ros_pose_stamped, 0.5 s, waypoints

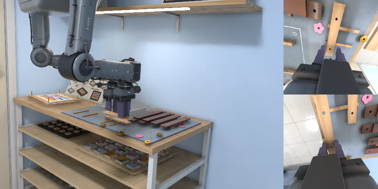R 289 -111 89, 0 0 -100, 98 22 0, 27. L 340 69 54, 0 0 -100, -98 -22 0, 38. Base. Camera -376 -1057 402, 62 76 -18, 78 -62 6
right_pose: {position: {x: 0.2891, y: -0.1108, z: 0.0892}, orientation: {x: 0.626, y: 0.780, z: 0.001, w: 0.001}}
right_gripper: {position: 0.0270}
left_pose: {position: {x: 0.3405, y: 0.0690, z: 0.0537}, orientation: {x: -0.780, y: 0.626, z: 0.000, w: 0.000}}
left_gripper: {position: 0.0380}
base: {forward: 0.0000, left: 0.0000, turn_left: 0.000}

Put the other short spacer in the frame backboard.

right_pose: {position: {x: 0.2893, y: -0.1107, z: 0.0893}, orientation: {x: 0.626, y: 0.780, z: 0.002, w: 0.001}}
right_gripper: {position: 0.0000}
left_pose: {position: {x: 0.3410, y: 0.0697, z: 0.0324}, orientation: {x: -0.780, y: 0.626, z: -0.001, w: 0.001}}
